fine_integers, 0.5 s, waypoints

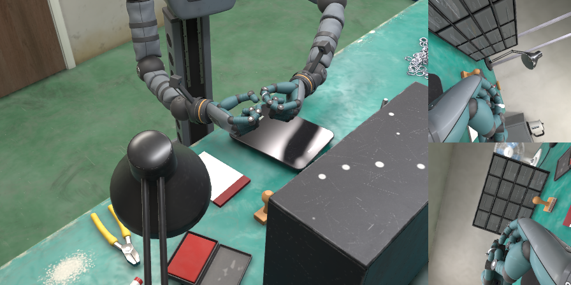R 563 -48 932, 26 90 36, 97 -25 -8, 4, tips 17 33 106, 18 61 108, 6 43 74, -10 40 66, -21 39 59. L 560 -51 942, -8 -97 24, -98 12 16, 0, tips 16 -41 106, 19 -50 108, 7 -46 62, -10 -43 56, -22 -42 51. Camera 1328 -457 1581, -70 26 -66, 38 92 -3
56272,-4798,93214,-11162,-7657,-15227,376,1748,3320,10630,1839,6053,10794,622,4338,7438,-968,4031,6613,-2121,3868,5949,56029,-5053,94157,10394,-9557,11112,0,1561,-4138,10572,1930,-5040,10787,664,-4555,6223,-998,-4286,5560,-2188,-4182,5076

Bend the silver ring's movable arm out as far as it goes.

55728,-10560,93369,-13782,-7746,-11662,373,1769,3349,10653,1859,6011,10774,620,4340,7450,-972,4009,6652,-2095,3871,5952,55962,-2900,90627,12749,-14812,9469,0,1806,-4830,10246,2138,-4344,10286,662,-4560,6219,-1032,-4328,5602,-2212,-4179,5113
